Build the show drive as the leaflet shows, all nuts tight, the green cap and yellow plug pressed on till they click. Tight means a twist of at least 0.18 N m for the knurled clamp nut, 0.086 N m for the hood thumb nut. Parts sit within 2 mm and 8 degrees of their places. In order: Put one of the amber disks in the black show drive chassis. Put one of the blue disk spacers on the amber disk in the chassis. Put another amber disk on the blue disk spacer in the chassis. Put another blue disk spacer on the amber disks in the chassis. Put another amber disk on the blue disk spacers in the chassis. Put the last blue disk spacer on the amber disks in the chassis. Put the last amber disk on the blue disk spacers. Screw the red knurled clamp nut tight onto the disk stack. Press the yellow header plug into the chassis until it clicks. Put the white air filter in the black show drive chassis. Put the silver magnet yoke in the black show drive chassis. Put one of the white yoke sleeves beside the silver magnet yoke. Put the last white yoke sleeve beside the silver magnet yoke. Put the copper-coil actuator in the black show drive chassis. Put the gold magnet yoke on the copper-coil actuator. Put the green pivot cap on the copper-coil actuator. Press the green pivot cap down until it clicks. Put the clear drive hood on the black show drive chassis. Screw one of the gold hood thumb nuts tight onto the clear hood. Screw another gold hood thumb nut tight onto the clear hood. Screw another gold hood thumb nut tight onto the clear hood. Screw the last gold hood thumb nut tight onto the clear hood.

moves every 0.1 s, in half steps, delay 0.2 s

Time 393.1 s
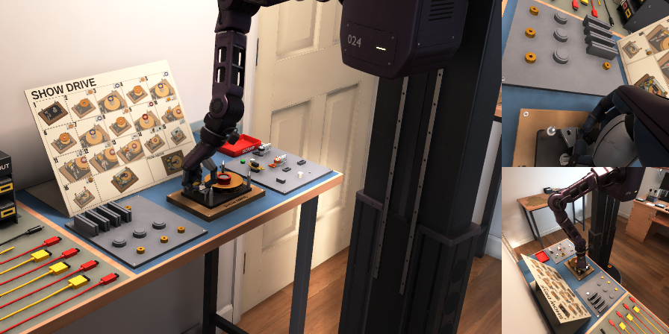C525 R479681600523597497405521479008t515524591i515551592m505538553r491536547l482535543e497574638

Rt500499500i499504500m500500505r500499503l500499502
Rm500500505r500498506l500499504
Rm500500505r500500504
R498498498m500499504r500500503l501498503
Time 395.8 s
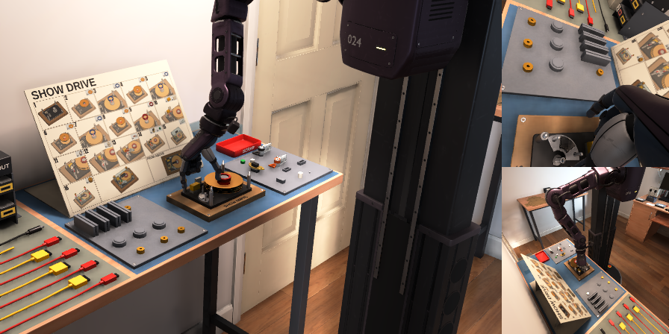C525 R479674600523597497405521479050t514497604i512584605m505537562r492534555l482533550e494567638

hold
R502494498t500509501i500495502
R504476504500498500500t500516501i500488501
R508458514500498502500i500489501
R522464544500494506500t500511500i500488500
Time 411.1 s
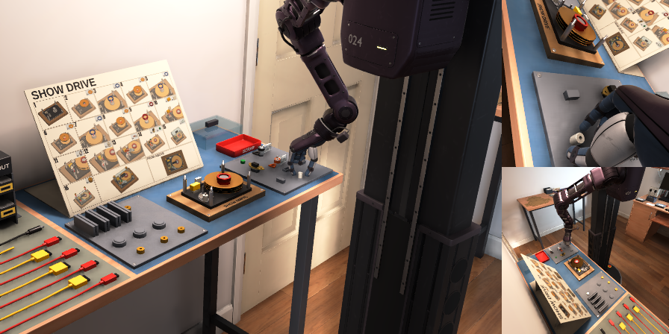C525 R541686644500600499400500503011t513523604i513556605m505537562r491534555l482533550e531586645

Rt499503500i500496500
Rt499503500i500496500
Rt499503500i500496500
Rt500503500i500501500
Ri501497499
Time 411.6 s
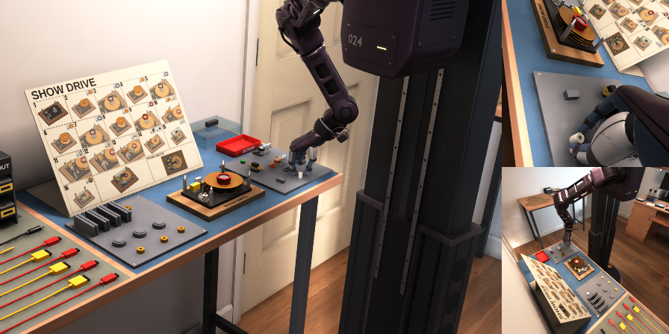C525 R541686644500600499400500503003t512528604i513551605m505537562r491534555l482533550e531586645

Rt501506498i501492497m500500498r500500498l500500498
Rt501507497i501490497m500500497l501500498
Rt501508497r500500498
Rm500500497r500500498l501501498
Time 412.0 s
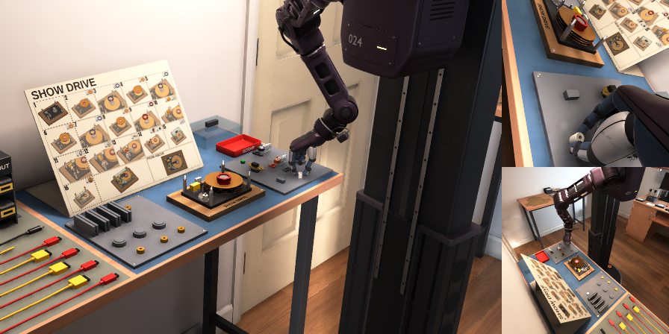C525 R541686644500600499400500503002t512529604i513550605m505537562r491534555l482533550e531586645

Rr500500498
Rm500500497r500500498l500500498
hold
R500496498m500500497r500500498l500500498
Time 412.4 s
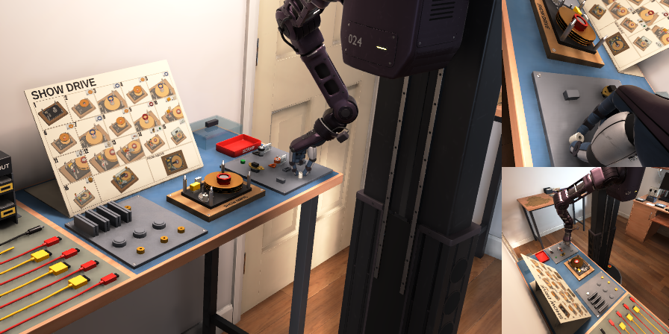C525 R541686644500600499400500503001t513529604i513549605m505537558r492534552l483534547e531586645

R500484498
R500468498
R498448498m500500498r500501498l500501498
R494432494
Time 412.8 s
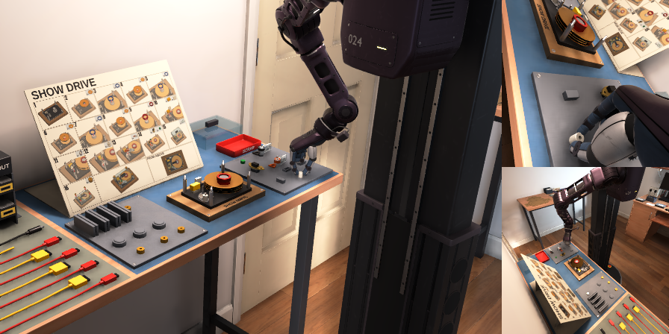C525 R541685644500600499400500503001t513529604i513549605m505537555r492534550l482533545e531586645

R474428480
R448436464500498500500
R424460450500496500500m500501499r500501499l500501500
R410484442500494500500
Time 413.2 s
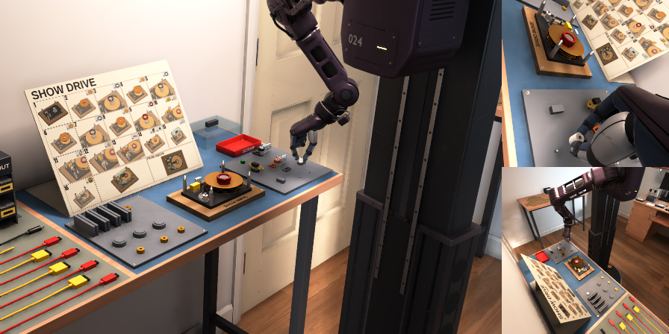C525 R539673643500600500400500504001t513529604i513549605m505537554r492535548l482534543e524577648

R404498438
R406500440500496502500
R404500438500494502500
R404498438
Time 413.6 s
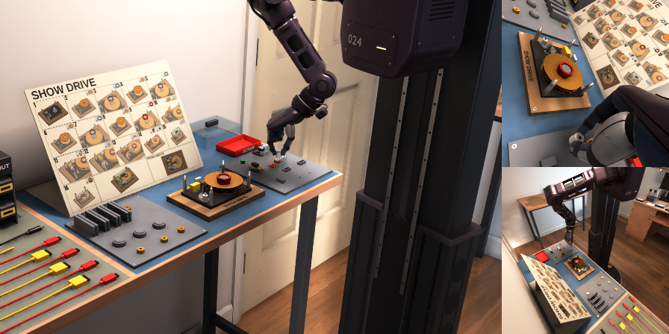C525 R523668633500600500400500501002t513529604i513549605m505538553r492536547l482535543e510571647

R404498438498496500500
R404498438498496500500
R402500438500494500500
R406500438
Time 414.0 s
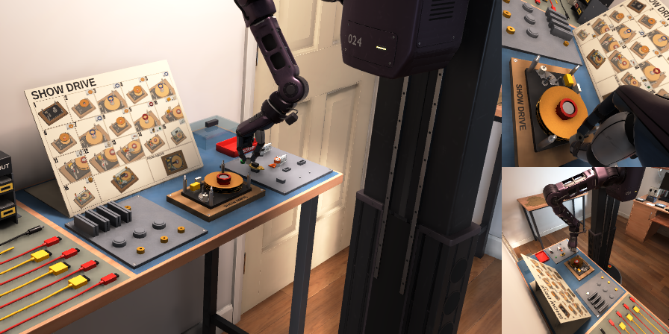C525 R504668621500600500400500498002t513529604i513549605m505538553r492536547l482535543e501567643

R416502446500496502500
R432510454
R458526472500498500500
R484536488
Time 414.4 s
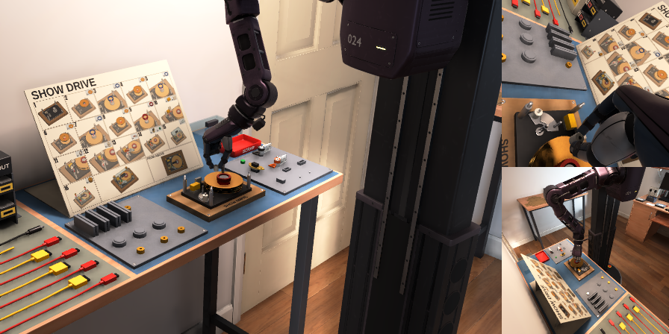C525 R483669608499600500400499494002t513529604i513549605m505538553r492536547l482535543e496567640

R498526496
hold
hold
hold
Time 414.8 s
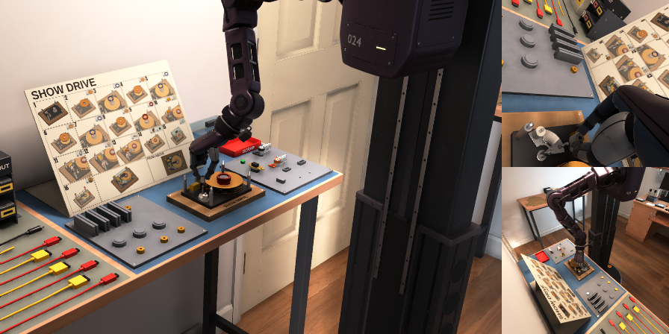C525 R479674606500600499400500493002t513529604i513549605m505538553r492536547l482535543e498572640

R500508498
R500514498
R502516498
R502514498
hold
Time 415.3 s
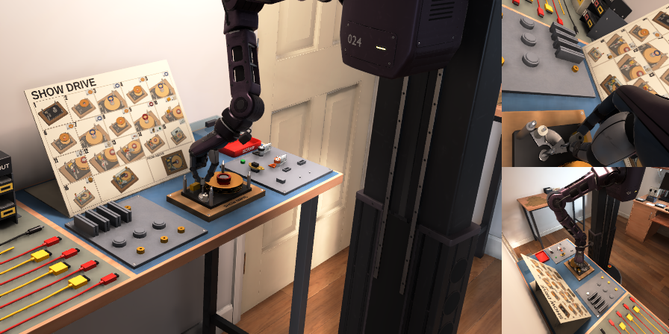C525 R479676605499600499400499493002t513529604i513549605m505538553r492536547l482535543e499574639

hold
hold
hold
hold
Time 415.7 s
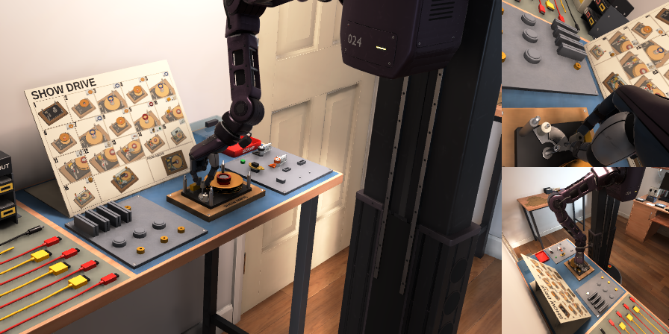C525 R479678606499600499400499493002t513529604i513549605m505538553r492536547l482535543e500575639

R500504498
R500510498
R500512498
R500512498
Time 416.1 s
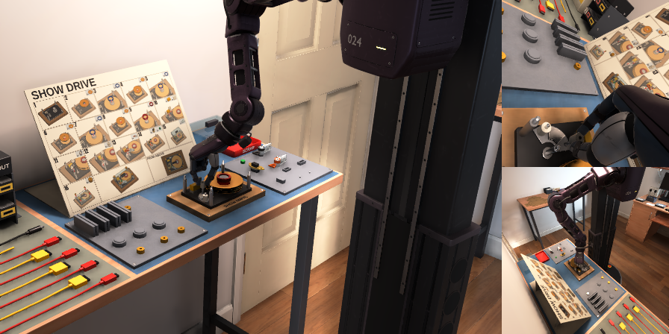C525 R479678606499600499400499493002t513529604i513549605m505538553r492536547l482535543e500575639

hold
hold
R500500498
hold
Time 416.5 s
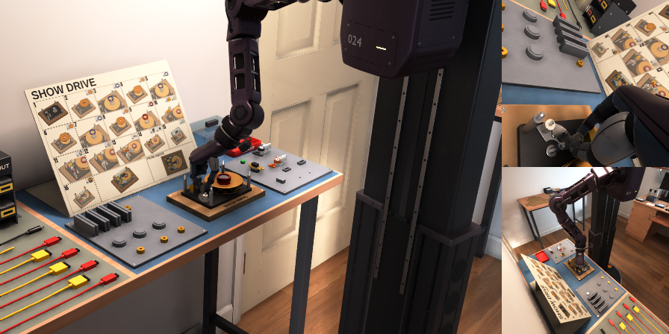C525 R479680606500600499400499493002t513529604i513549605m505538553r492536547l482535543e501577639

hold
Rt501504499i501496499
Rt501500500i500499500
Rt500498500i500502500
hold
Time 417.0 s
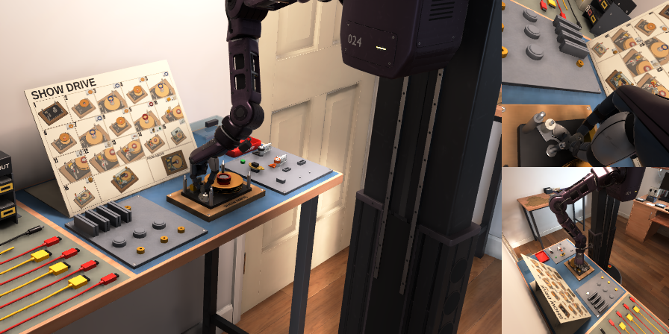C525 R479680606499600499400499493002t513529604i513549605m505538553r492536547l482535543e501577639

hold
Ri500501500
hold
hold
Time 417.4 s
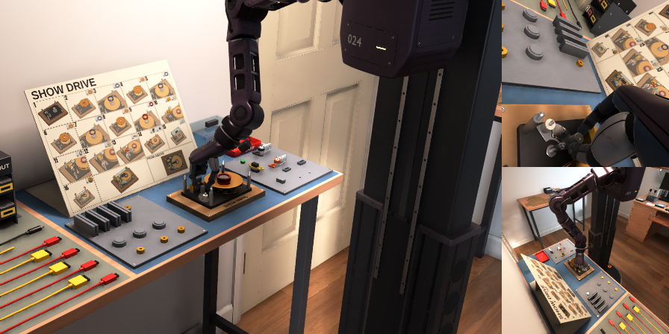C525 R479680606499600499400499493005t513527604i513551605m505538553r492536547l482535543e501577639

Rt500498500i500502500
hold
Rm500500502r500500501l500500501
Rt500499500i499502500m500499505r500499504l501498504
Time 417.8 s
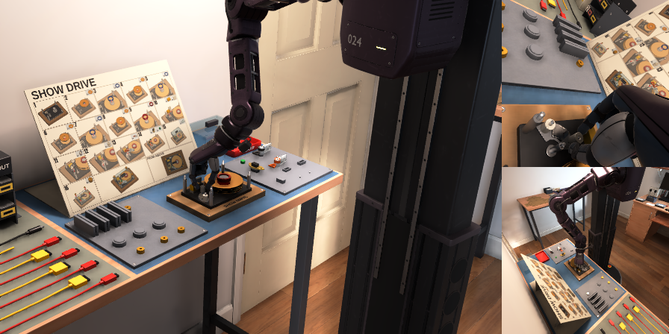C525 R479680606499600499400499493006t513526604i513552605m505538553r492536547l482535543e501577639

Rt500499500m500499504r500499503l500499503
Rm500499506r500499505l500498504
Rr500499504l500499503
Rm500499503r500499502
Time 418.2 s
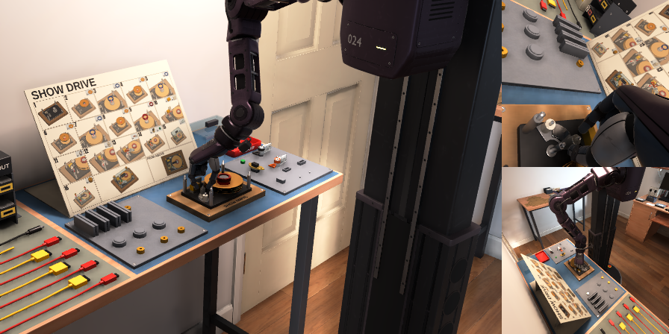C525 R479680605500600499400499493008t513525604i513554605m505537557r492535551l482534546e501577639

Ri500502500m500500501r500500501
R500496498
R500484498
R502470500500496500500i499502501
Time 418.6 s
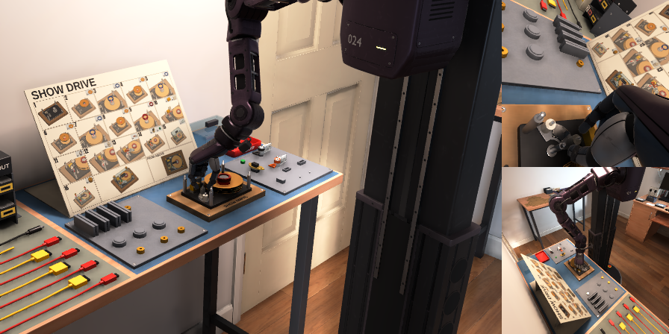C525 R479680605500600499400499493008t513524604i513554605m505536560r492534554l482533549e501577639

R512462512500478500500i499501501m500500501
R526464528500458500500i500499500r500500501l501500501
R540476542500436500500m500500501
R548490550500424500500m500500501
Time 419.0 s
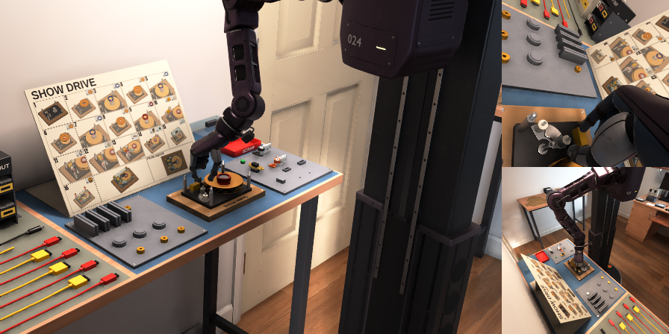C525 R480674607499600499401499484009t513524604i512556606m505536561r492534554l482533549e498572640

R554498558500416498500
R554498558500414498500
R554498556500414500500
R554498554500414500500
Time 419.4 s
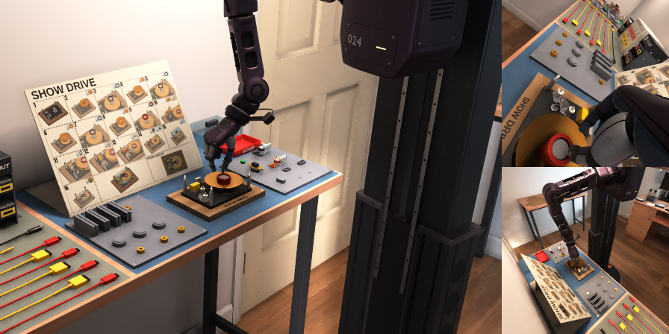C525 R490672618500600499423499436009t513524604i513555605m506536562r492534555l483533550e496564641

R554498554500414500500
R552498554500414500500
R552498554502416500500
R554496556502416500500
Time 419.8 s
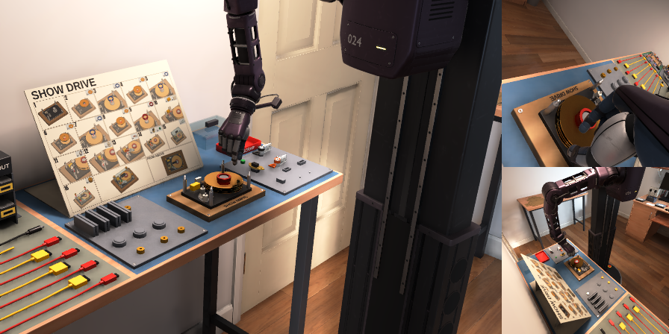C525 R501672630500600499472499404009t513524604i513555605m506536562r492534555l483533550e497564642

R552496554500416498500
R552498554500416498500
R552498554502414500500
R552496554502416500500
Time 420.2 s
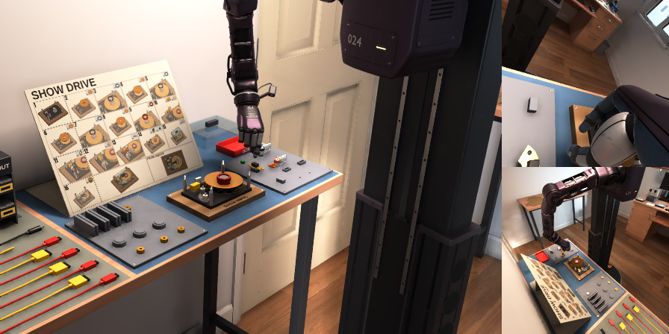C525 R511672642500600499530499405009t513524604i513555605m506536562r492534555l483533550e498565642

R552496554500416500500
R550498552500418500500
R540508542502436500500
R526518526502456500500
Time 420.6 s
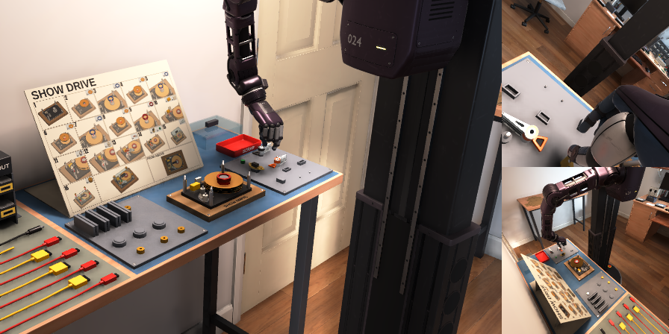C525 R521671654499600499578500437009t513524604i513555605m506536562r492534555l483533550e498566642

R514516512500478498500
hold
hold
R500498494502500500500
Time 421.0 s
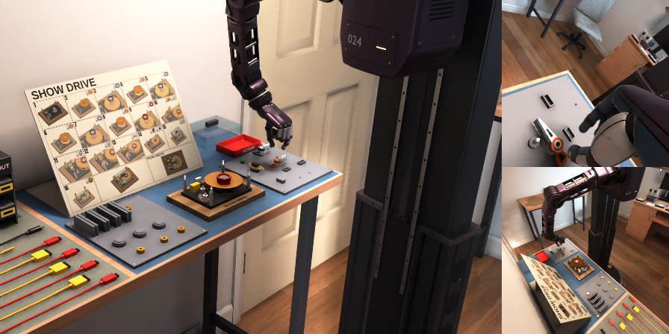C525 R526674659500600499592500461009t513524604i513555605m506536562r492534555l483533550e500569642

hold
hold
hold
hold
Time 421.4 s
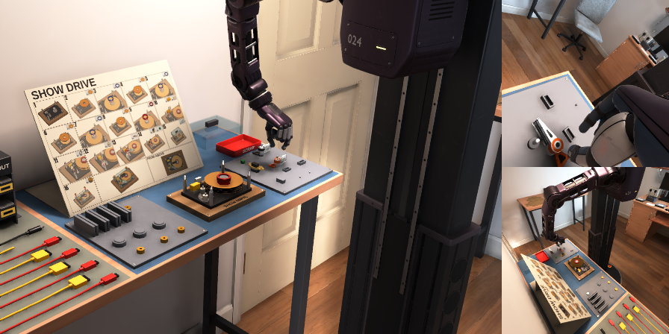C525 R526674659500600500592500461009t513524604i513555605m506536562r492534555l483533550e500569642

R500520504t500496500i500504500
R502538508500502500500
R504542506
R502532504
R500526500
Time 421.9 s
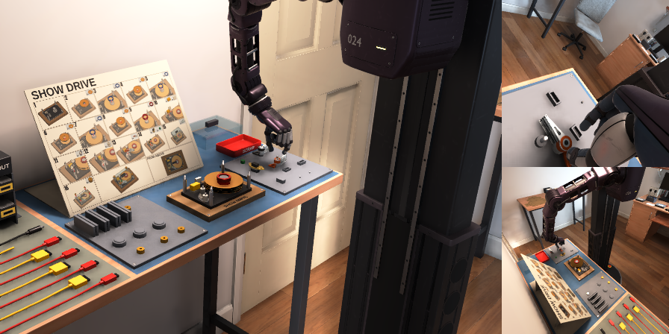C525 R526679660500600500592500460014t513521604i513558605m506536562r492534555l483533550e502573642

R500522498
R500514496
hold
hold
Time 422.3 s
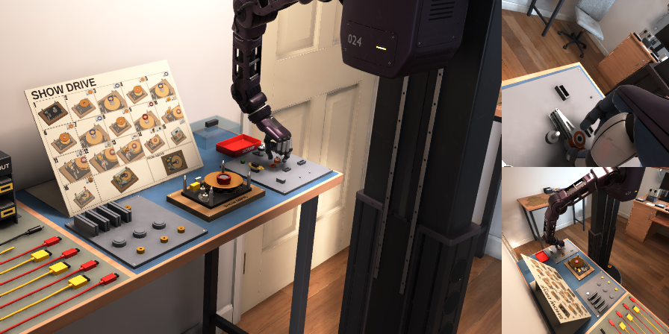C525 R527685661500600500592500460014t512520604i513559605m506536562r492534555l483533550e506580641

hold
Rt500504500i500496500
hold
Ri500495500
Rt500503500i500495500
Ri500495500
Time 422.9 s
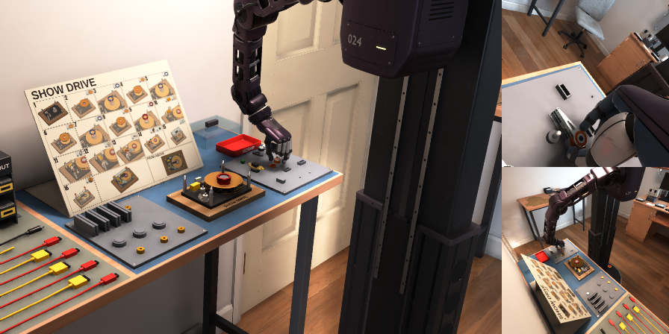C525 R527685661500600500592500460011t513523604i513556605m506536562r492534555l483533550e506581640

Rt500503500i500495500
Rt500502500i500497499
Rt501507498i501493497m500500498r500500499l500500499
Rt501511497i502489496m500500497r500500497l500500498
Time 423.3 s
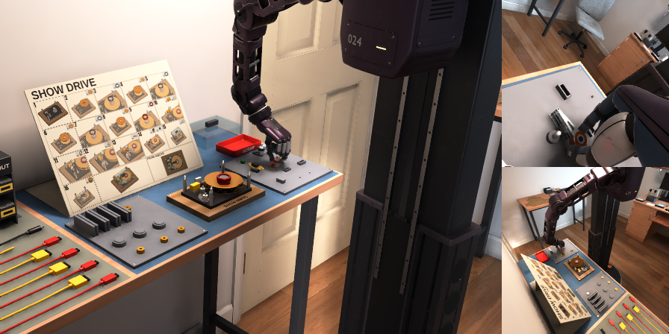C525 R527685661500600500592500460007t513524604i513552606m506536562r492534555l483533550e506581640

hold
Rt501512497m500500497l501500498
Rm500500497r500500498l501500498
Rr500500498
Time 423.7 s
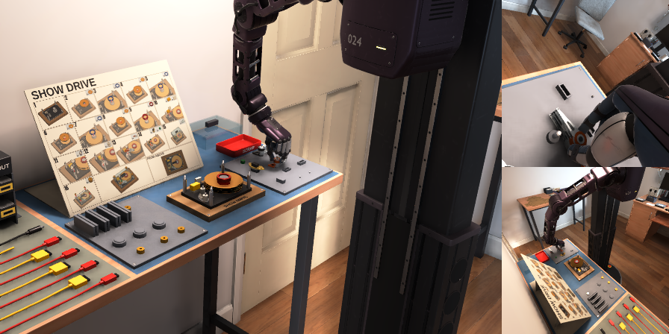C525 R527685661500600500592500460006t513525604i513551605m506536560r492534553l482533548e506581640

Rm500500497r500500498l500500498
hold
R500496498i502489496m500500498r500500498l500500498
R500484498
R500470498m500501498r500501498l500501499
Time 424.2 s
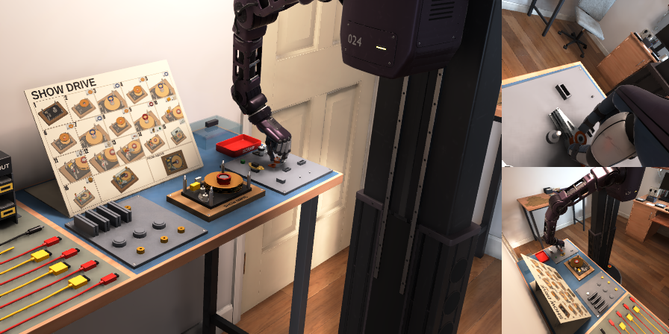C525 R527685661500600500592500460006t513526604i513551605m506537555r492534550l483533545e506580640

R498448496
R496432492500502500500
R482426474500508500500
R468436452500516500500i501489497r499501499l500501499
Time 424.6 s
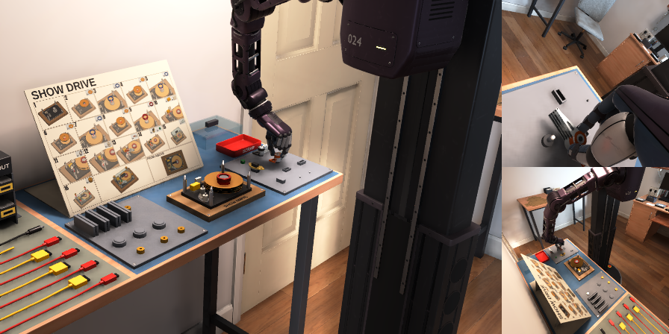C525 R527679661500600500592500460006t513526604i514551605m506537553r492534548l482534544e503575642

R450458428498524500500
R440482414498528500500
R438498408498530500500
R436500408498530500500
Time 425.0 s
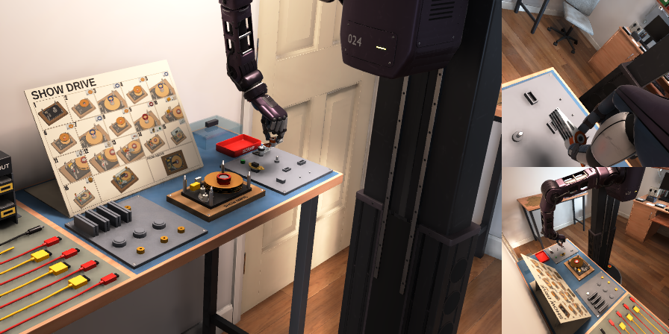C525 R521667653500600500587500451006t513526604i513552605m506538553r492535547l482535543e494560640

R436500406498530500500
R436498406498530500500
R438498408498530500500
R436500408498530500500
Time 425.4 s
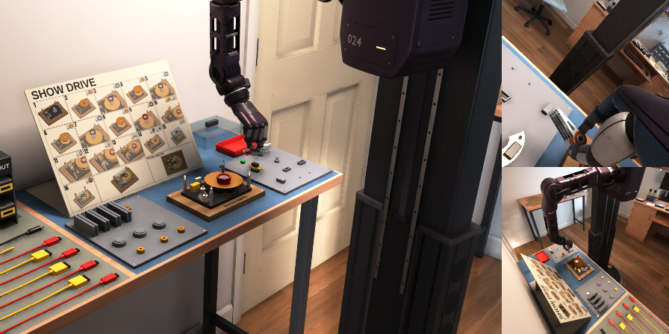C525 R508667635500600499575500434006t513526604i513552606m506537553r491535547l482535543e491558639

R436500408498530500500
R438500410498530500500
R444500416500528500500
R452506428500524500500
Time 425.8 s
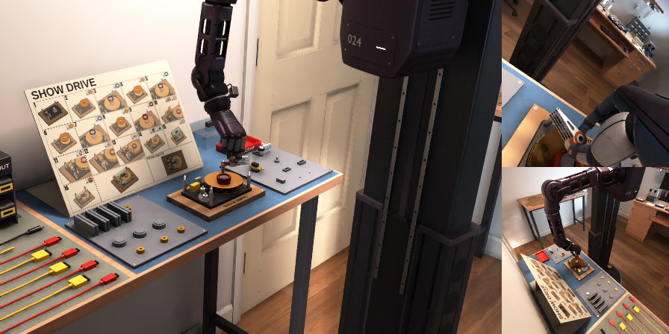C525 R495667616500600498560499420006t513526604i513552606m506537553r491535547l482535543e490558638

R468518452500516500500
R486532476
R498526492
hold
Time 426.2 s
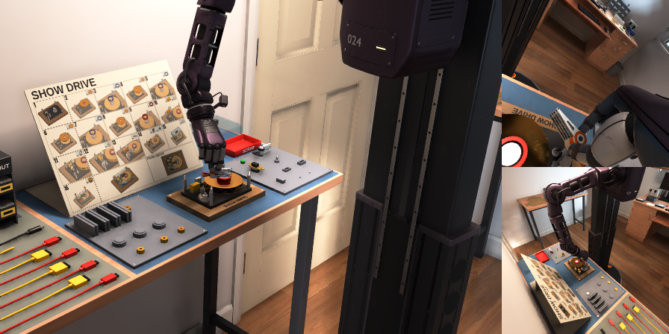C525 R485669602500600498546498411006t513526604i513552606m506537553r491535547l482535543e491565636

R502500500
hold
hold
R502504500494504500500
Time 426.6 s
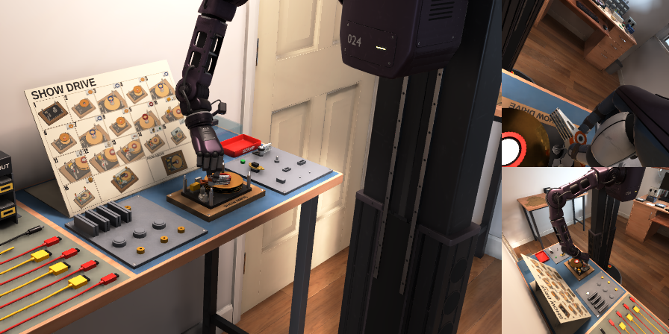C525 R485672602500600498546498411006t513526604i513552606m506537553r491535547l482535543e491567636

R502510500490508502500
R502512500492508502500
R502512498
R500510498
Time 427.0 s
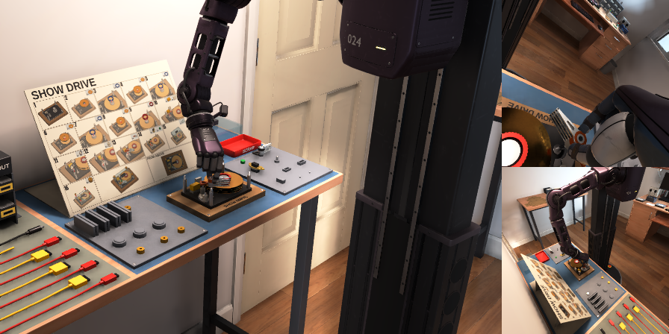C525 R485673602499600493542494410006t513526604i513552606m506537553r491535547l482535543e492569637

R500510496
R500506498
hold
hold
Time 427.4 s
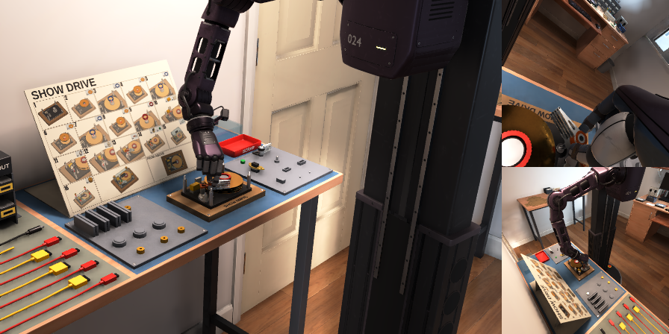C525 R485675602499600493542494409006t513526604i513552606m506537553r491535547l482535543e493571636

R500512498500498500500
R500520498502496500500
R500524498
R502520498
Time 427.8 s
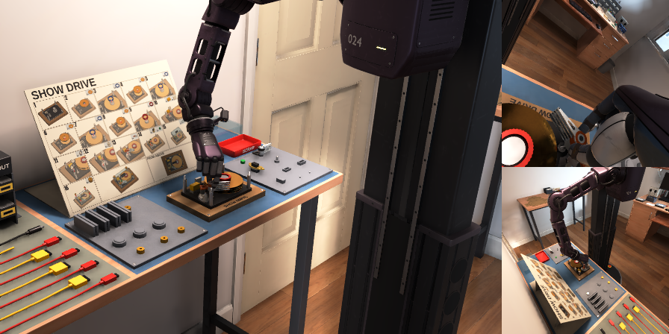C525 R485676602499600493543494410006t513526604i513552606m506537553r491535547l482535543e493571636

hold
hold
R500500498
hold
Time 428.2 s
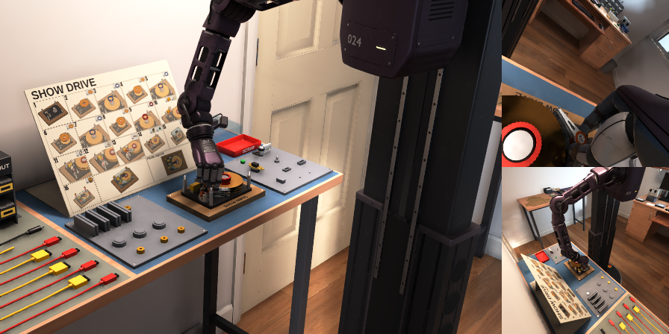C525 R485680602499600494544495410006t513526604i513552606m506537553r491535547l482535543e494576635

hold
Rt501505498i501494498
Rt500499500i500499500
Rt500498500i500502500
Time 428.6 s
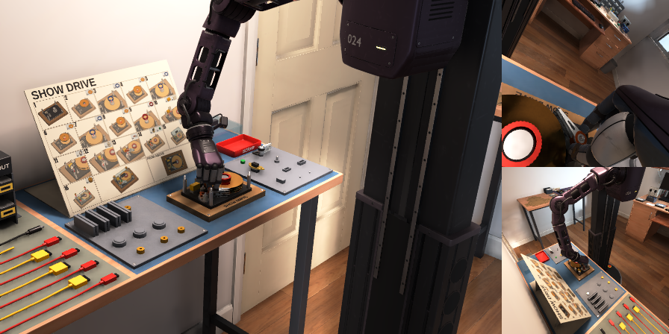C525 R485680602499600494544495410006t513526604i513552606m506537553r491535547l482535543e494576635

Rt500497500i500504500
hold
Ri500503500
Rm500499504r500498502l500498502
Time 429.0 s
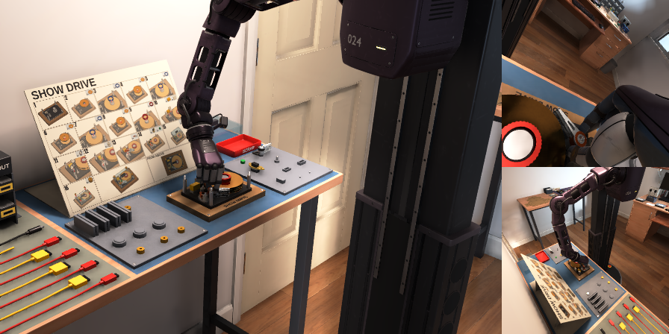C525 R485680602499600494544495410010t513523604i513554606m506537553r491535547l482535543e494576635

Rm500500505r500499505l500498504
Rm500500506r500499504
Rm500500505r500500503
Rm499500504r500500502l501500501
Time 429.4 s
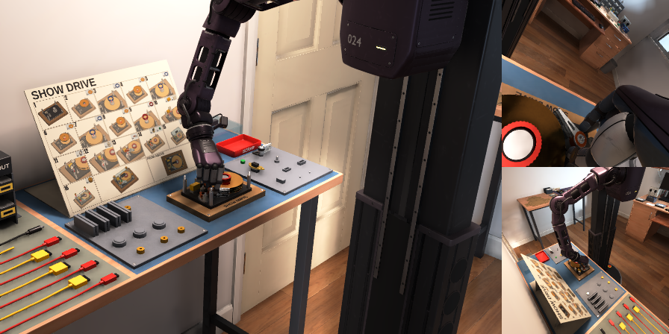C525 R485680602499600494544495410012t513522604i513557606m506537557r491534551l482533546e494576635

Rl501500501
Rr500500502l500500501
R500496498m500500501l500500501
R500484498r500500502l500500501
R502470502l501500501
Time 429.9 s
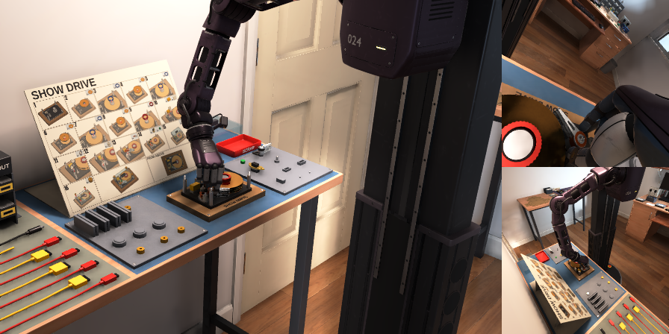C525 R485680602499600494544495410012t513522604i513557606m505537561r492534554l482533548e494576635

R510458514500496500500l500500502
R520454532500492500500
R536468560502484500500l500500501
R548486584504480500500
